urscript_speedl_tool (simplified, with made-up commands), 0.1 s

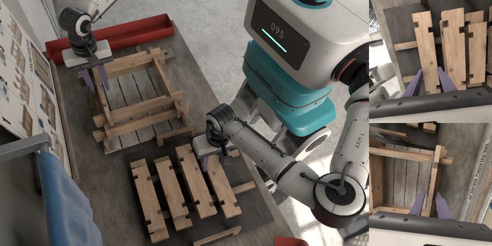R -271 750 622, 0 100 1, -93 0 -37, 34. L 96 862 403, 0 100 0, -95 0 -32, 49. Base. Camera 1709, 1 84 54, 100 -1 0

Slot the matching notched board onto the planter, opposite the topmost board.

right: speedl(in_tool([-0.002, 0.001, -0.016, 0.00, 0.00, 0.00]), a=5)
right: rq_move(186)
left: speedl(in_tool([-0.001, 0.003, -0.010, 0.05, 0.02, 0.00]), a=5)
left: rq_move(177)
set_base([0.000, 0.000, 0.00])
